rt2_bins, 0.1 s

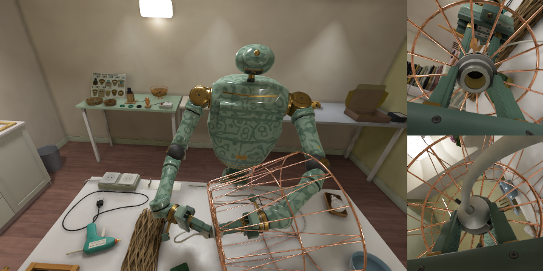R 572 -130 164, 35 94 -1, -26 9 -96, 38. L 564 -77 171, 27 -95 -15, -33 6 -94, 48. Base. Camera 988 -114 794, -86 -9 -51, -13 99 3

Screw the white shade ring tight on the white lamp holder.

0 128 128 128 128 128 128 255 128 128 128 140 88 120 153 128 128 128
